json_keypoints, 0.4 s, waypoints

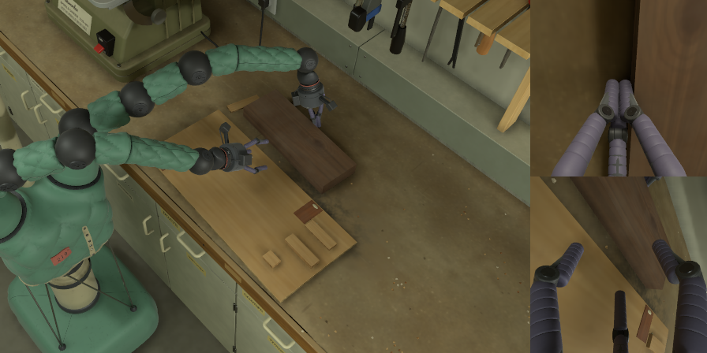R 394 571 82, 10 86 -49, 2 49 87, 79. L 402 824 33, 33 0 -94, 38 -91 14, 2. Camera 1217 -285 1605, -40 43 -81, 69 72 5
{"right": {"points": [381.1, 467.6, 141.4, 392.7, 547.0, 39.3, 394.4, 595.8, 125.4]}, "left": {"points": [361.8, 824.3, 145.7, 406.0, 813.9, 34.1, 397.6, 833.9, 31.0]}}

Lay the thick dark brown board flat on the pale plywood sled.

{"right": {"points": [373.7, 490.3, 136.5, 385.4, 568.5, 33.5, 384.0, 618.5, 119.0]}, "left": {"points": [348.4, 811.0, 140.4, 391.6, 782.6, 31.7, 384.4, 800.3, 26.0]}}
